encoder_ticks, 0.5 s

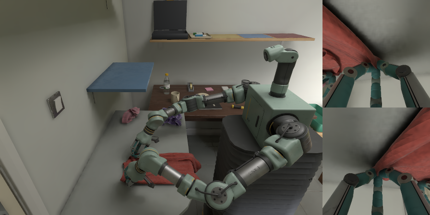R joints 74 8 -73 61 -145 73 123, 715 27 813, 50 28 -82, -8 96 28, 2, tips 0 -6 147, 8 8 147, -6 7 148. L joints 61 29 -48 71 -147 83 95, 714 194 812, 50 -28 -82, 8 96 -28, 0, tips 0 9 148, 3 -7 146, -6 -4 148. Torso joints 270. Base. Camera 510 809 1543, 6 -88 -48, -100 -6 -2
2884,2135,1214,2747,393,2876,3450,2,0,-6,147,8,8,147,-6,7,148,2747,2372,1497,2861,376,2987,3131,0,0,9,148,3,-7,146,-6,-4,148,270,0,0,2048

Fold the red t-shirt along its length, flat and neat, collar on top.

2897,2073,1250,2563,454,2804,3343,31,0,21,129,-20,-11,122,24,-13,120,2786,2308,1508,2702,402,2931,3066,34,0,-19,130,-22,13,121,27,15,119,270,0,0,2048
